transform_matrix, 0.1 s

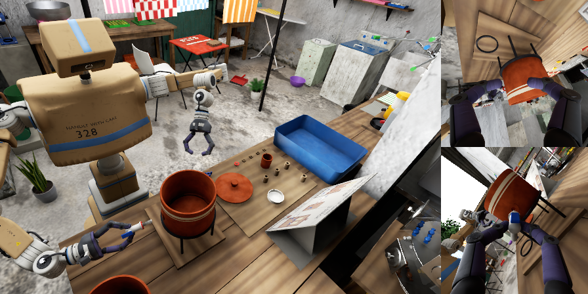R 499 -75 164, 19 97 14, 55 1 -83, 14, tips 0 -15 145, 0 15 146. L 386 266 248, 50 -44 -75, 83 51 25, 40, tips 0 29 130, 0 -28 131. Base. Camera 970 -132 907, -57 50 -65, 60 79 9
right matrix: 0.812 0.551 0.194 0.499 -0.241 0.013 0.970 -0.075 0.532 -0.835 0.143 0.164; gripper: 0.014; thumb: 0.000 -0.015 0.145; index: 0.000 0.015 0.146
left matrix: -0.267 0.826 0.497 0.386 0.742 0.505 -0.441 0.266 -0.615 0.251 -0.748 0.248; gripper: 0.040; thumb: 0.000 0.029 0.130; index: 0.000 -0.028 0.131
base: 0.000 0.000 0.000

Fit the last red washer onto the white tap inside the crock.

right matrix: 0.812 0.550 0.195 0.499 -0.241 0.013 0.970 -0.076 0.531 -0.835 0.143 0.164; gripper: 0.000; thumb: 0.000 0.010 0.131; index: 0.000 -0.023 0.122
left matrix: -0.545 0.674 0.498 0.380 0.616 0.725 -0.307 0.301 -0.569 0.139 -0.811 0.227
